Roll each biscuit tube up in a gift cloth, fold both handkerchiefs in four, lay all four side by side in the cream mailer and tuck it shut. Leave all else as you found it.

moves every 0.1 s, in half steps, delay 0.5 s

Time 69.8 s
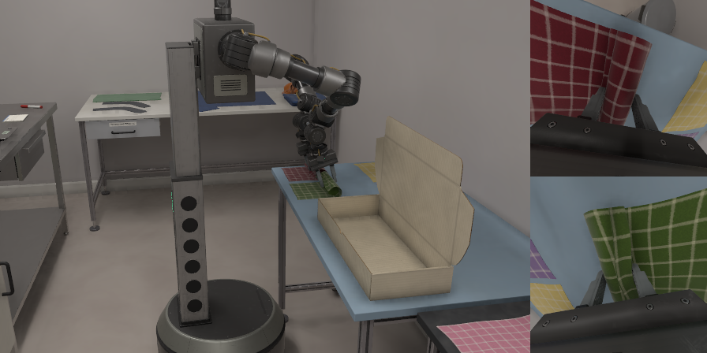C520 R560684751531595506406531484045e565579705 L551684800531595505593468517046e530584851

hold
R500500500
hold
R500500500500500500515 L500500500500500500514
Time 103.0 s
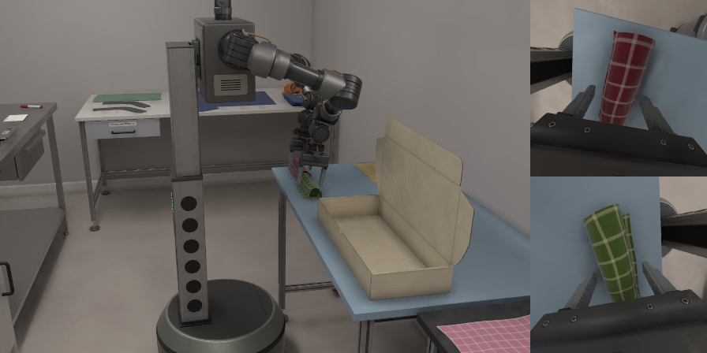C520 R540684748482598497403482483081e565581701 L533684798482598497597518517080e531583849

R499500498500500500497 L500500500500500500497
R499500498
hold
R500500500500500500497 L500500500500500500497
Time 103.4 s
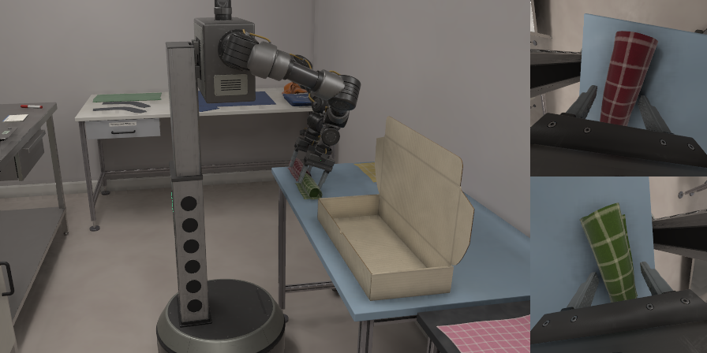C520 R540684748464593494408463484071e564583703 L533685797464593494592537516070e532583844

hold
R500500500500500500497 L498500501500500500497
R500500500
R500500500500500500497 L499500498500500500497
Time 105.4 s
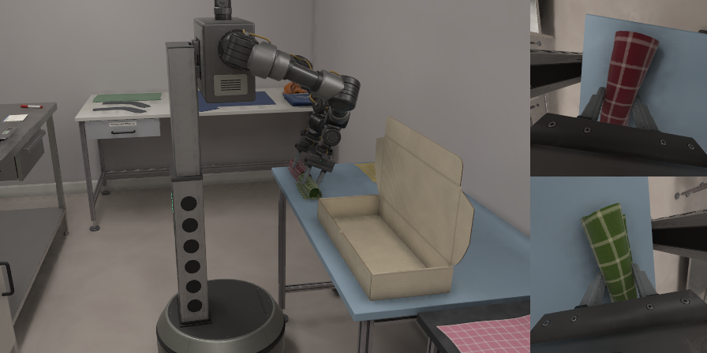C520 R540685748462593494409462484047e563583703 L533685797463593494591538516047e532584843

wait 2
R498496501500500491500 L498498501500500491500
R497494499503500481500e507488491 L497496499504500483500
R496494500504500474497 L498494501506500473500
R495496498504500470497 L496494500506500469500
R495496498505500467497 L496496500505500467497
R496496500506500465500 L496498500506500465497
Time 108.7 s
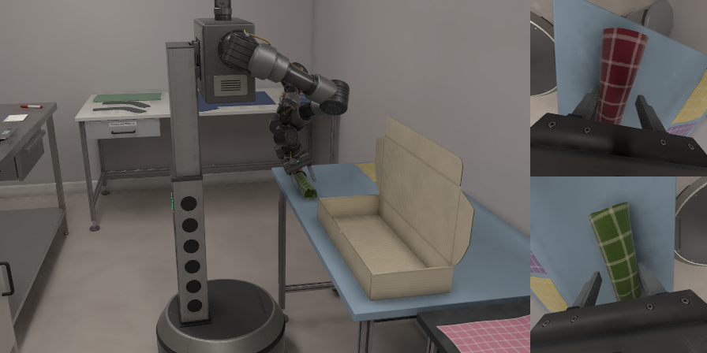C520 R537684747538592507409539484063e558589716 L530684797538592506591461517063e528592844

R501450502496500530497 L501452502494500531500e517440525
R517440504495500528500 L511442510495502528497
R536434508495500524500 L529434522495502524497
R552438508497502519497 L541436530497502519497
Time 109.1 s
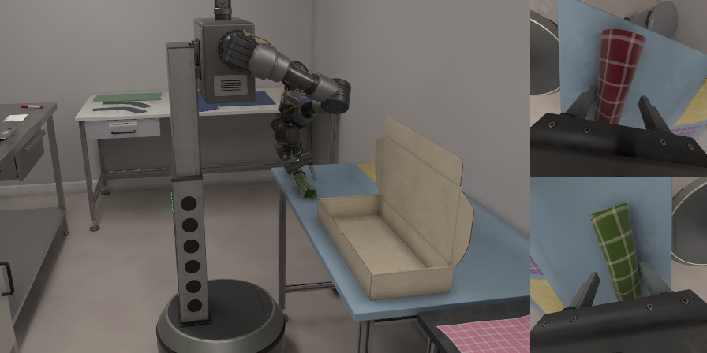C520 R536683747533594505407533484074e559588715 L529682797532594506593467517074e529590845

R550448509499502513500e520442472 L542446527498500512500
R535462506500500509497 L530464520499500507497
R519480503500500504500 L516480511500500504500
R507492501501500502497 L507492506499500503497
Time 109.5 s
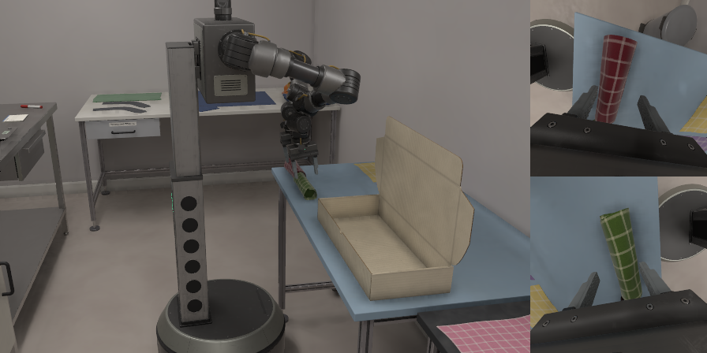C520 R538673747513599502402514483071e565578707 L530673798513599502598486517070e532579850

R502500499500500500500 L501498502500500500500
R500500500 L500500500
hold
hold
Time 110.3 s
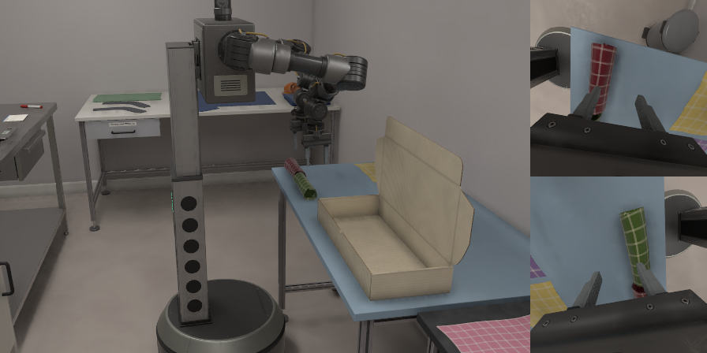C520 R547663749504600501401505484062e569566701 L538663804505600501598495517062e532568858

Re505506502 Le503506503
Re505508502 Le505508502
Re504508500 Le505508502
Re504508500 Le503510503
Re503508501 Le503510503
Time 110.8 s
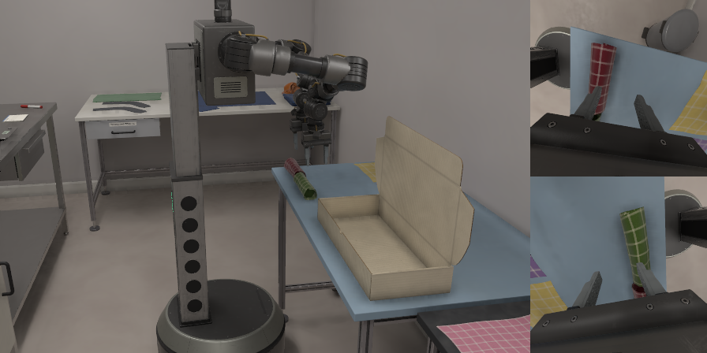C520 R547663749505600501401505484062e570567701 L538662804505600501598495517059e533568858

Re503508501 Le502508504
Re502508499 Le502508499
Re502506499 L500500500e501506502
Re500506500 L500502500e501506502
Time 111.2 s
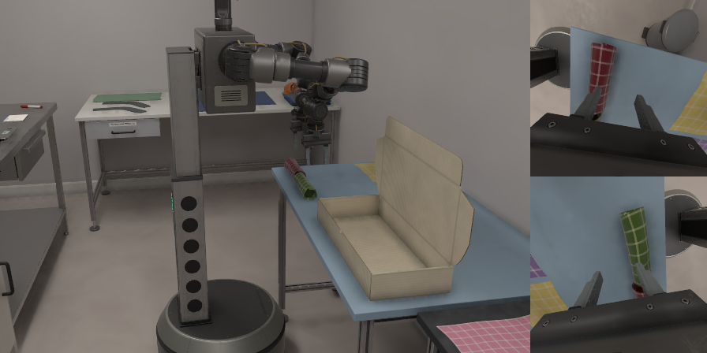C520 R547663749505600501401505484059e571568701 L538662804505600501598495517059e534570858

R500502500e503508501 Le500508500
R500502500e500506500 Le502504499
hold
hold
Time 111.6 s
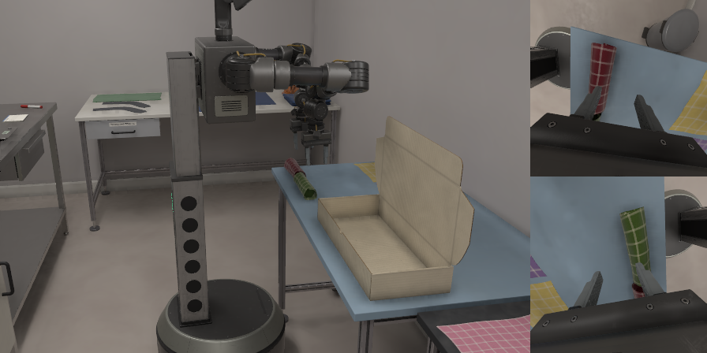C520 R547662749505600501401505484059e571569700 L538662804505600501598495517059e534571859

hold
hold
hold
R511504506502500499497e499486503 L512504503500500500497e503490501
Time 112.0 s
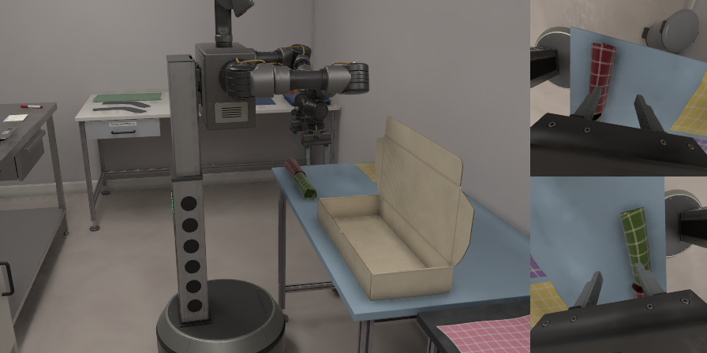C520 R547663749505600501401505484059e571571700 L538663804505600501598495517059e534572859

R525506513501500497500e501478506 L528508510499500498500e497480503
R550510524502500495500e499488507 L552512519500500496500e497486508
R570514535504500494497e499502507 L570516526499500494497
R583518540504500494500 L583518530499500494500
R586520543506500493497 L588520532499500492497
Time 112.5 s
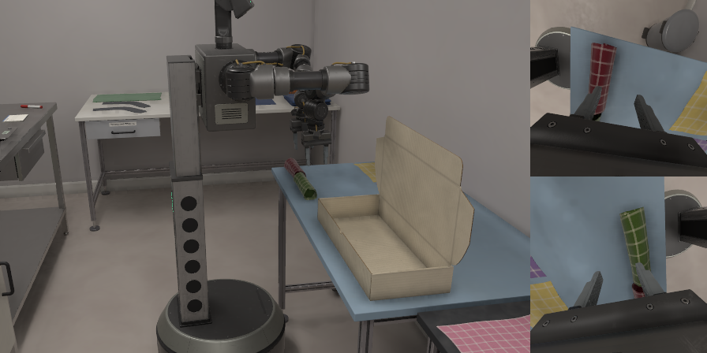C520 R547663749505600501401505484059e571571700 L538663804505600501598495517059e534572859

R586520543506500493500 L590520533499502492500
R588518542506500493497 L590518533499502492497
R588518542506498493500 L590518533499500492500
R589520544506498493497 L590522533500500491497
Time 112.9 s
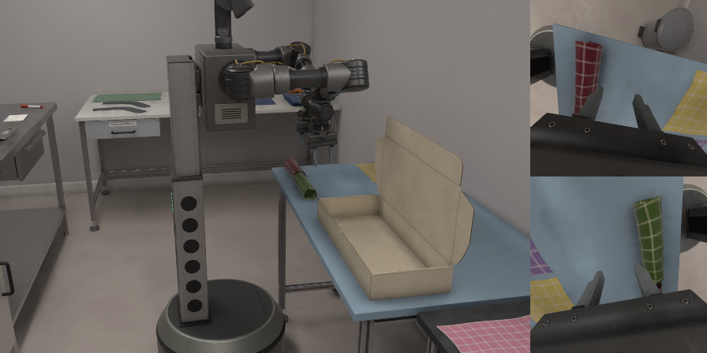C520 R556665753507600503402508484053e571569702 L547665807507600501598493517053e534570860

R586522543506500493500e492514536 L590524531500500491500e511514480
R587526541506500493497 L589526529500500491497e511512476
R587532539506500493500 L589532525499500492500
R583538536506500493497 L584538522499502492497
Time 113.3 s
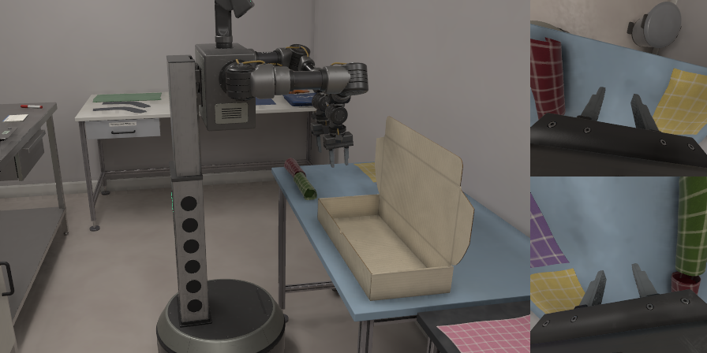C520 R575669763512599506402512484047e571573705 L568669814512599500598488516047e533574862

R578542534506498493500 L580542518499502492500
R572544530506498493497 L573542517499500492497
R553540523504500494500 L553540512
R534534514502500495497 L534536507500500496497
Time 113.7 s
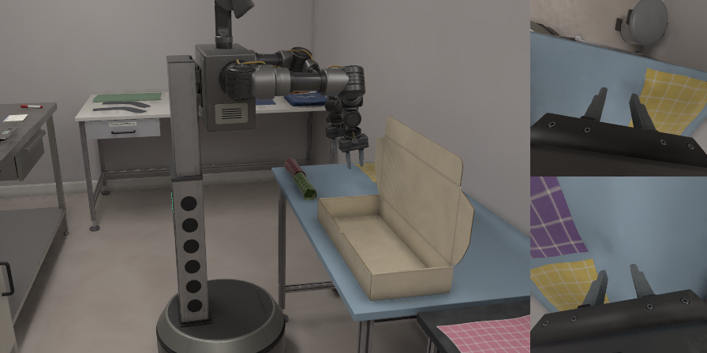C520 R591673770515598509403516484041e569575711 L583673819517599500597484516041e534576858

R517526508 L516526502
R505518502502500499497 L504516498501500497497
L500506500
R500502500500500500497 L499504498500500500497
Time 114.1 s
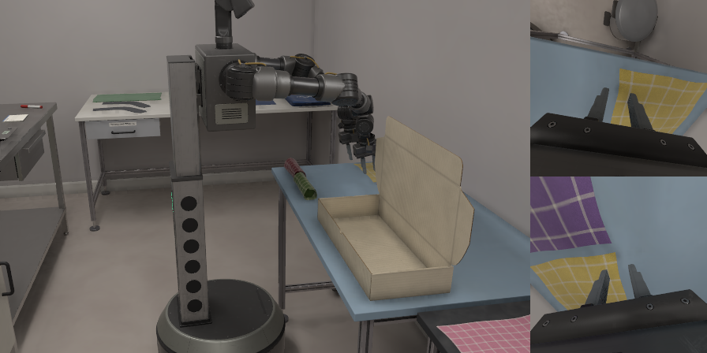C520 R609682777519597513404521484035e564587724 L601683824522598498596479516035e538586848

hold
R498500501499500498497 L500500500500500500497
hold
R500500500500500500497 L500498500500500500497
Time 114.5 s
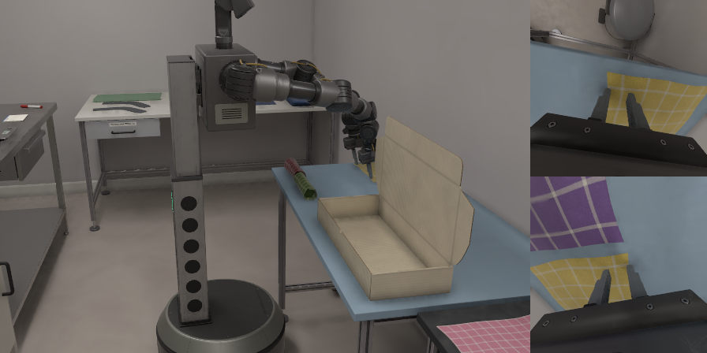C520 R612687778520597514404522484029e562591727 L604687824523597498596477516029e538589845

hold
R500500500500500500497 L499500498500500500497
hold
R499498498500500500497 L500500500500500500497
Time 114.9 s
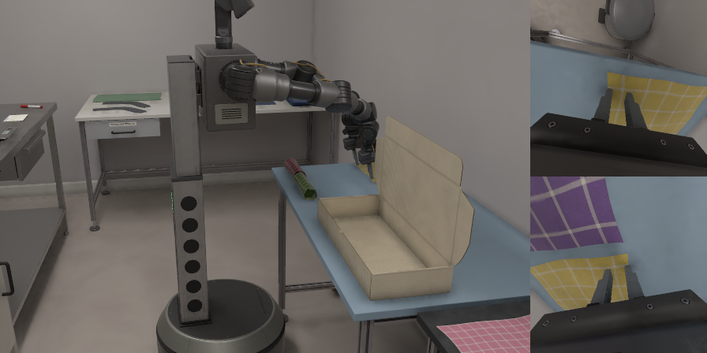C520 R612687779520597514404522484023e562591727 L604688824523597498596478516023e538589845

hold
R500500500500500500497 L500500500500500500497
hold
R498500501500500500497 L499500498500500500497
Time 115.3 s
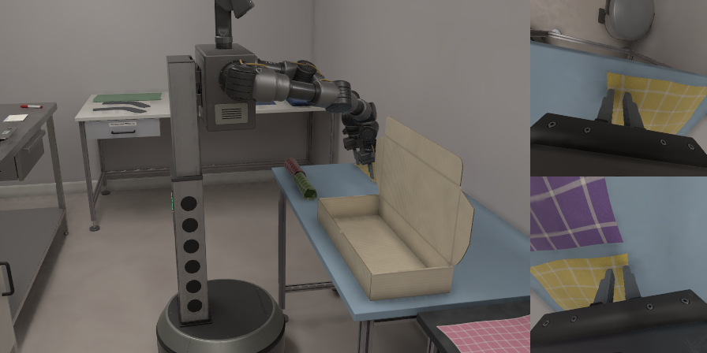C520 R612687779520597514404523484017e562591727 L604687824523597498596478516017e538589845

hold
R500500500500500500497 L500500500500500500497
R500502500 L500502500
R500506500 L498506501
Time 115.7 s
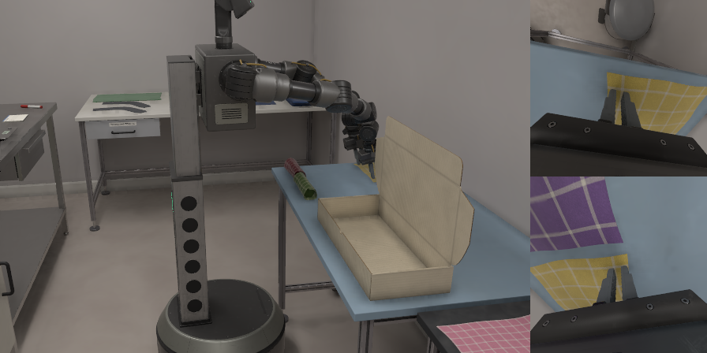C520 R612687778521597514404523484011e562591727 L604687824523597498596478516011e538589845

R500508500 L498508501
R500510500 L500510500
R499510498 L502508499
R499508498 L500506500
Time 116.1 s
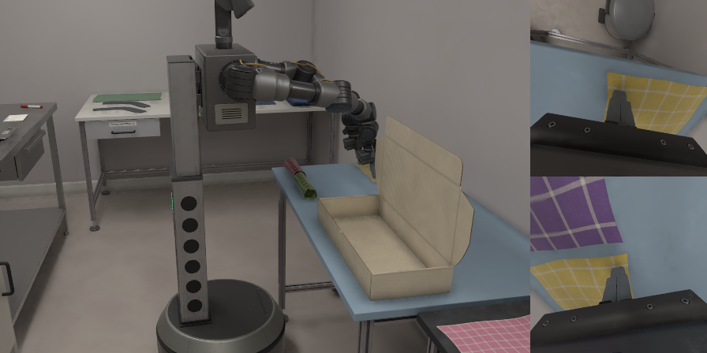C520 R612687779521597514404523484000e562591727 L604688824523597498596478516000e538589845

hold
R500504500 L500504500
hold
hold
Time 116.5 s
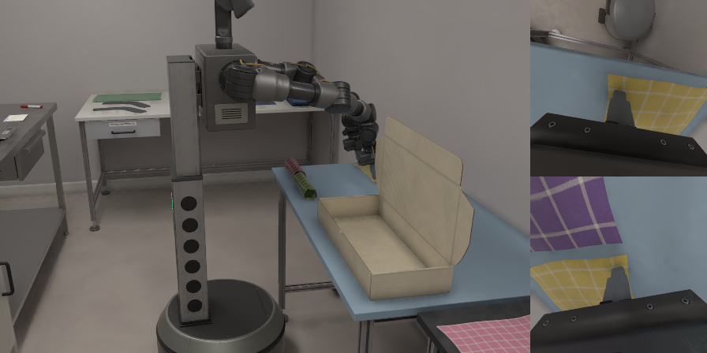C520 R612689779520597514404523484000e561593728 L604689824523597498596478516000e538591844

R497504499 L497504499
R495504498 L493506499
R483502496 L484504498
R473502494 L472504497
R462504493 L460504493
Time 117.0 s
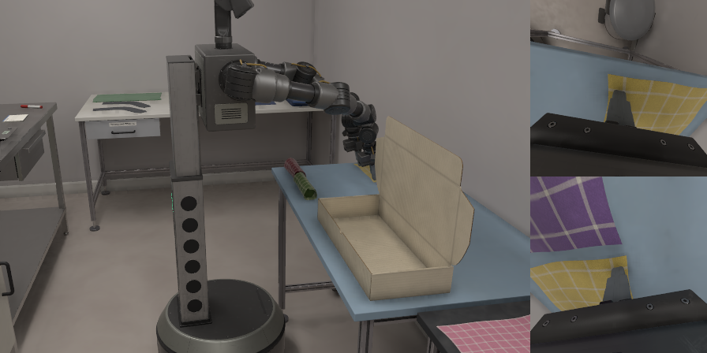C520 R612689779521597514404523484000e561593728 L604689824523597498596477516000e538591844

R455504491e517486469 L453504492e485490537
R448502492 L448504492e487490536
R446502491501500502500 L448504490
R446502491 L446504491
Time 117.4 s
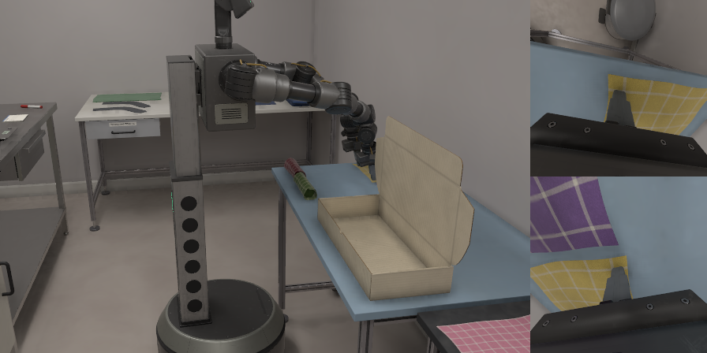C520 R609689778521597514404523484000e563592725 L602689824523597499596477516000e537590847

R448502490 L446504491
R448504490 L446504491
R448504490 L447504493
R446502491 L447504493
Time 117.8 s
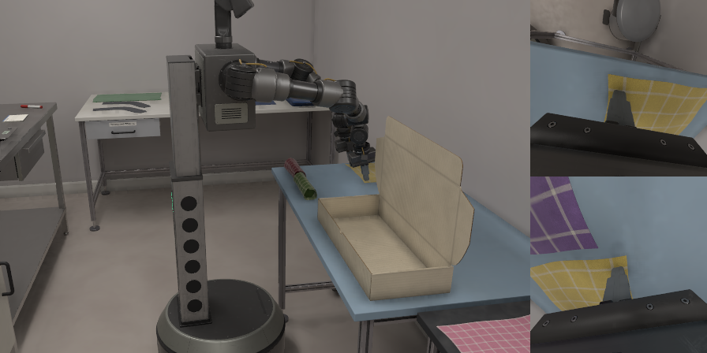C520 R601689777521597514404523484000e565589720 L593689822523597499596477516000e535589852

R448502490 L447504493
R448504492e503498492 L448504490e490500517
R448504490 L446504491e491500515
R448502490 L446504491e491500515
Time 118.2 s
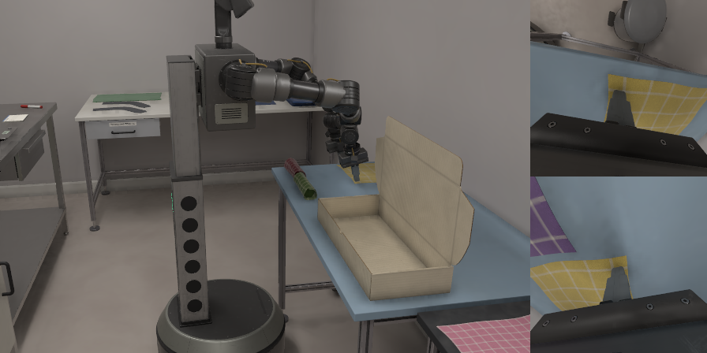C520 R591689775521597514404523484000e567589715 L583689820523597499596477516000e532588859

R448502490 L447504493
R448504492 L447504493
R448504490 L447504493
R448502490 L448504490
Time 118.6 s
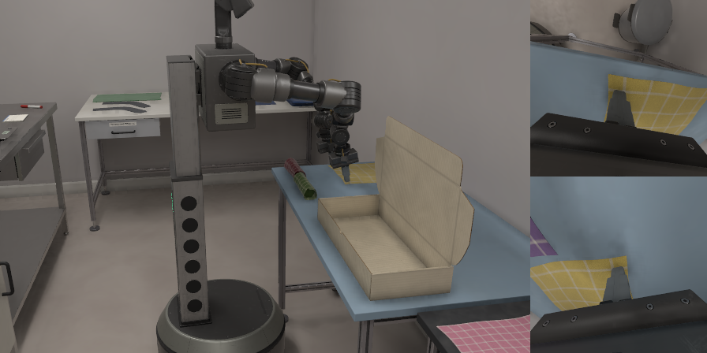C520 R580689773521597514404523484000e568589712 L573689819523597498596477516000e530588864

R450502491 L450504491
R460504493 L460504493
R472504495 L470504496
R486502497 L484504498
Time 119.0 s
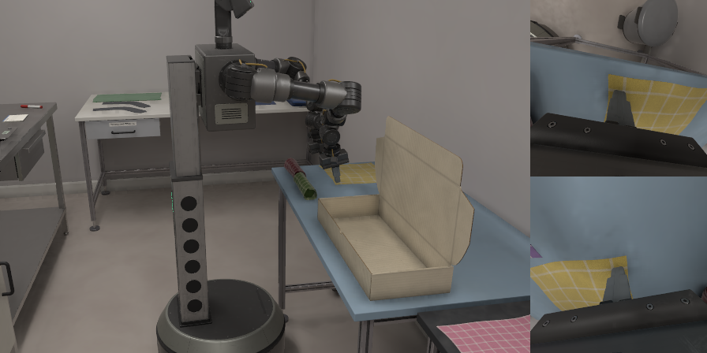C520 R570689771521597514404523484000e568589711 L562689817523597498596477516000e528588867

hold
L498504501
hold
hold
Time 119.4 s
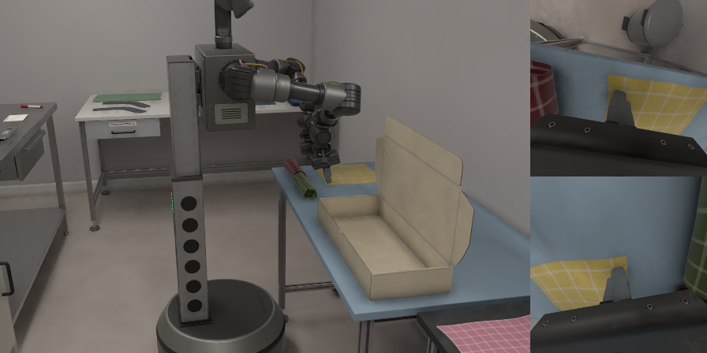C520 R561689770521597514404523484000e567590711 L553689815523597498596477516000e526590869

R500498500 L500498500
R503492501500500500506 L503494501500500500506
R512484502499500503500 L511486504499500503500
R524480500498502505512e506474498 L520482506499500507514
R546484500497502512500 L541484515499500513500
R568492501493502518511 L562490521497502519512e516476482
R583496501490502522500 L577494526497502523500e522476471
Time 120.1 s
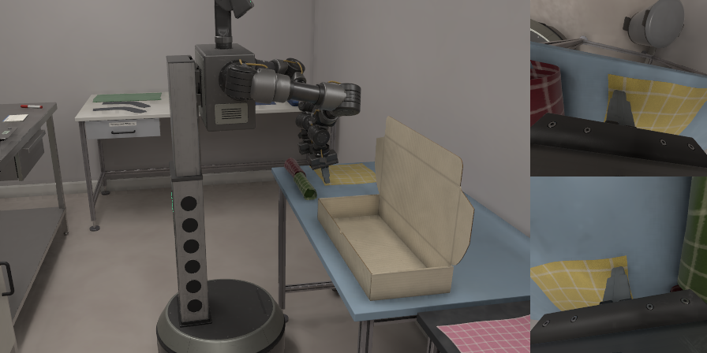C520 R560689770520597514404522484000e568590711 L553689815523597498596478516000e526590869

R583498501490502522505 L577496528495502524504e528484459
R571500502493502518500 L564500522495502519500
R555506502497502512500 L550504515498500512500
R538512503 L534512509500500504500
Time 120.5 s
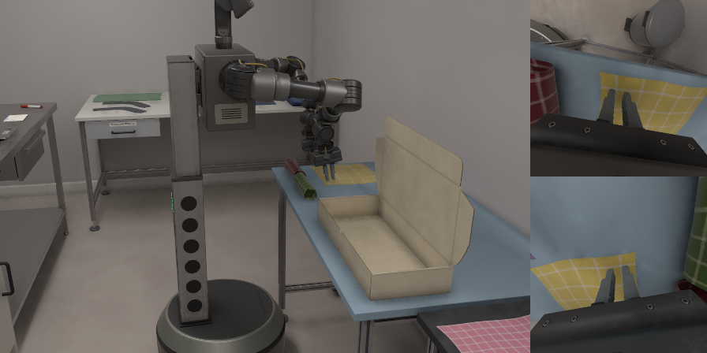C520 R565686770517598512403518484014e568587711 L557687817518598498597482516014e527587868

R525516502 L522518506
R512516502 L512518502
R504516500 L504514500
R500512500 L500512500
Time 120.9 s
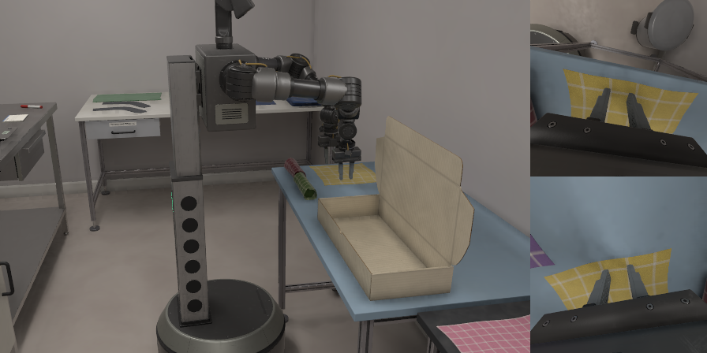C520 R581686770502600506401503485031e568585714 L572686822503600495599498514030e532584861

R500508500 L500508500
hold
L500506500
hold
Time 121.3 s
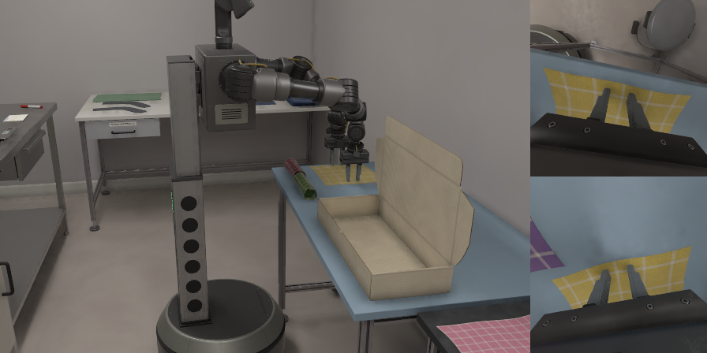C520 R587688770499600506401500486031e566588718 L577689823501600495599500514030e534586856

hold
R500504500498500501494 L500506500500500500494
hold
R500504500500500500500
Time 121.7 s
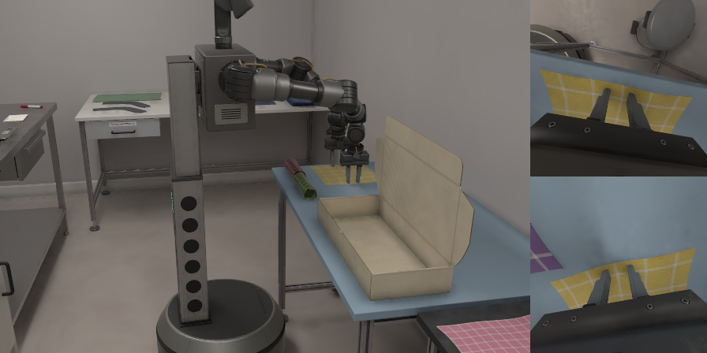C520 R587690770500600506401500486031e566589718 L577690823501600495599500514030e534587856

hold
hold
hold
R500504500500500500495 L500506500500500500495
hold
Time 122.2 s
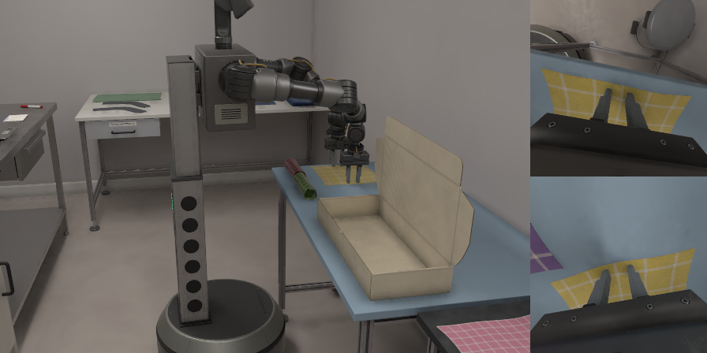C520 R587690770499600505401500486025e566589719 L577690823501600495599500514025e534587856

hold
hold
R502504499500500500495 L498506501500500500495
hold
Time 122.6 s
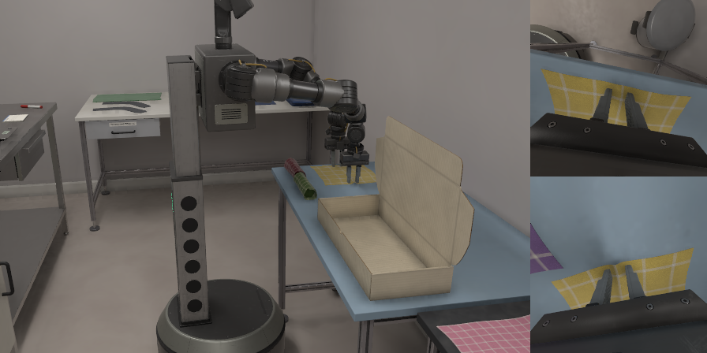C520 R587690770499600505401500486025e566589719 L577690823501600495599500514025e534587856

hold
hold
R500504500500500500495 L500506500498500501495
hold
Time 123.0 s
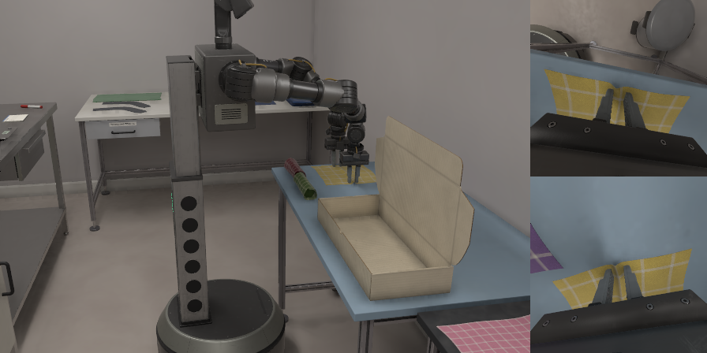C520 R587690770500600505401500486015e566589719 L577690823501600495599500514015e534587856

hold
hold
R500504500500500500497 L500506500500500500497
hold
R500504500500500500504
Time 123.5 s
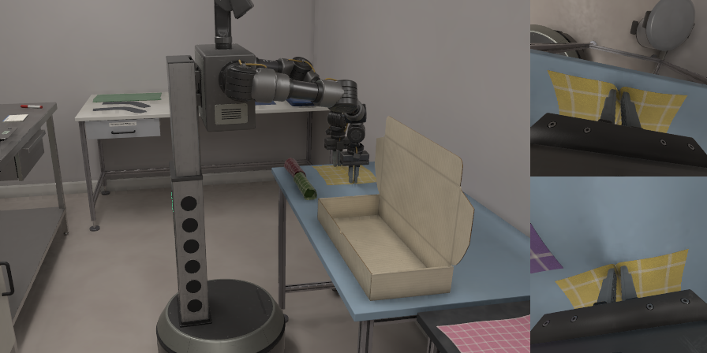C520 R587690770500600505401500485010e566589719 L577690823501600495599500514010e534587856

hold
R500504500500500500497 L498506501500500500497
R502504499500500500497
hold
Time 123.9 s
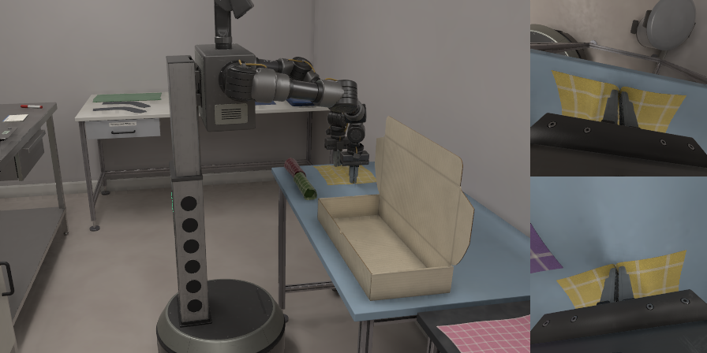C520 R587690770500600505401500485004e566589719 L577690823501600495599500514005e534587856

hold
hold
L498506501501500502504
R500504500498500501504
hold
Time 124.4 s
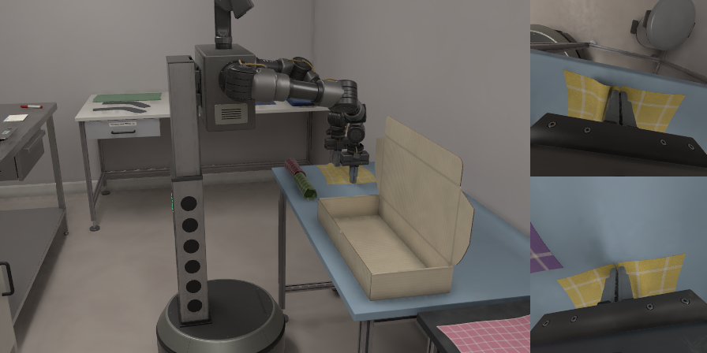C520 R587690770500600506401501485002e566589718 L577690823501600495599500514002e534587856

hold
hold
R500498500500496500500 L500498500500494500500
R500488500500492500500 L500490500500492500500
R500472500 L501474502500494500500
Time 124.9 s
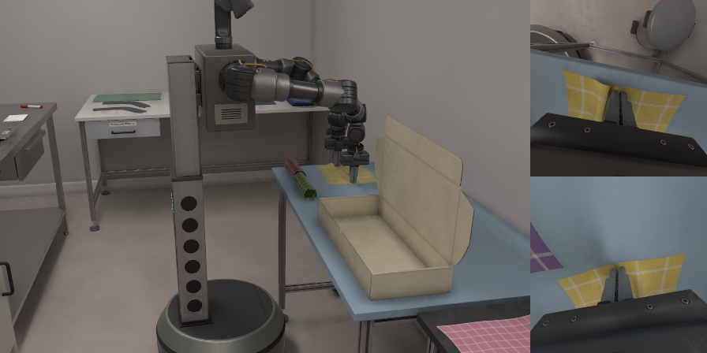C520 R587690770499600505401500485002e566589719 L577690823501600495599500514002e534587856

R499458498 L498458501
R499448498 L498448501
R499444498502500499500 L500442500
R500440500503500501500e509452485 L500440500498500501500
R500438500 L500436500
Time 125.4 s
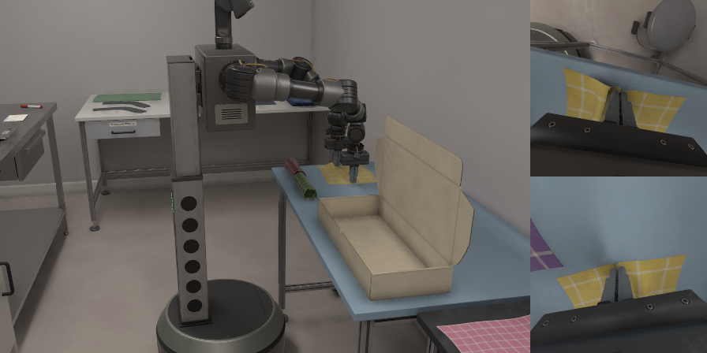C520 R587689770499600505402500483002e566588719 L577689823501600495599500517002e534587856

R499436498 L500436500
R498440496500502500500 L502440499
R498448490502508499500 L509448492498506501500
R493462479500514500500 L517462484500514500500
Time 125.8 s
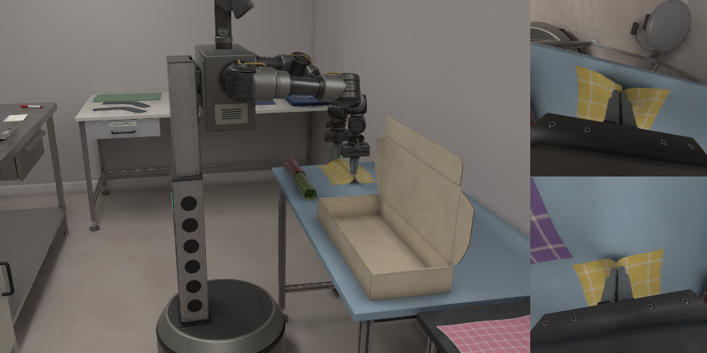C520 R587678770500600506402501482002e568579715 L577678823501600495598500518002e533578860

R491476469500522500500 L532476473499522498500
R488486462500528500500 L542488466501528497500
R487494460502530499500 L545494463501532497500
R485496461501530497500 L546494460501532497500e527488436
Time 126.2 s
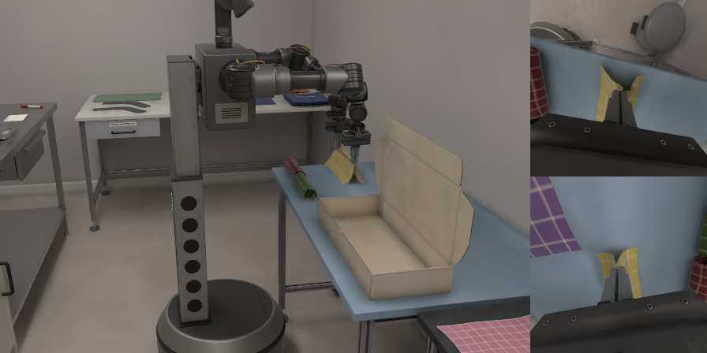C520 R587665770500600507401501483002e569570712 L578666823501600494598500518002e533571861

R485496461499532498500 L544494457499532498500
R484494463499532498500 L544494457499532498500
R486494467499532498500 L544494455498532496500
R486494469497532499500e502496475 L544494455500532496500
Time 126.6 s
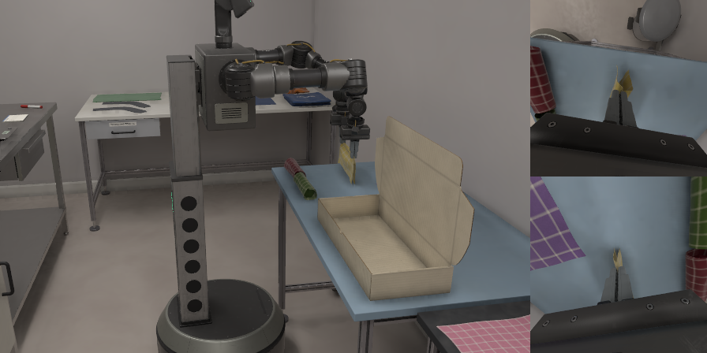C520 R585661764501600507400501499002e571569703 L584661817501600493600499501002e537568852

R486496469497532499500e502494475 L543494453500530496500
R487494471499530498500e502492475 L542496451501530497500
R488494472499530498500e500486480 L542496451499530498500
R489496474499530498500e499478492 L539496450499530498500
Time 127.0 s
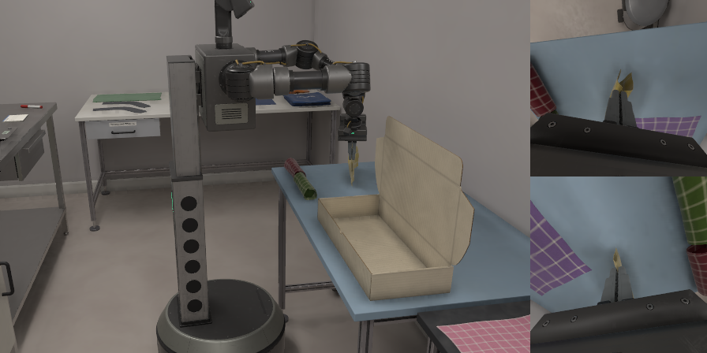C520 R582660757504600507402503518002e572570696 L592660810500600492598498482002e541567841

R489498481498524501500e499486494 L529498461499524498500
R495494489498516501500e500488496 L523492473500516496500
R496500495 L511498486499508498500
R497500499500502500500
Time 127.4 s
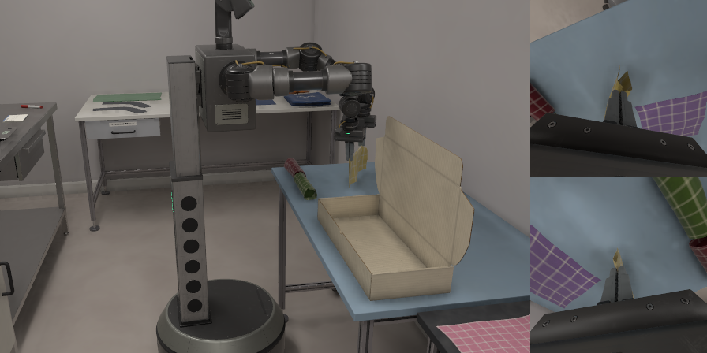C520 R579659751507600505408504539002e572569691 L601659800500600492592497461002e544569824

hold
hold
hold
hold
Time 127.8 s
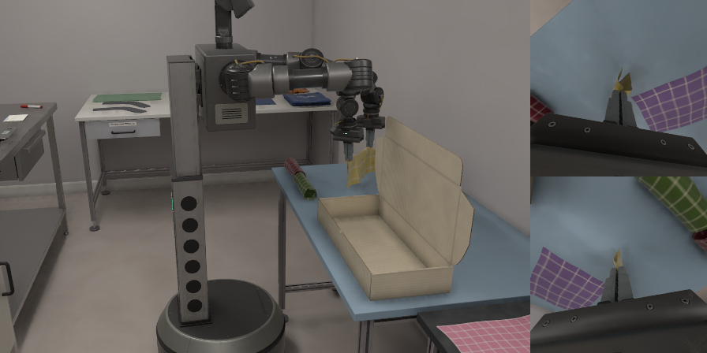C520 R578658747508600503417505555002e572566689 L607658791500600491583495445002e544573806

hold
hold
hold
hold
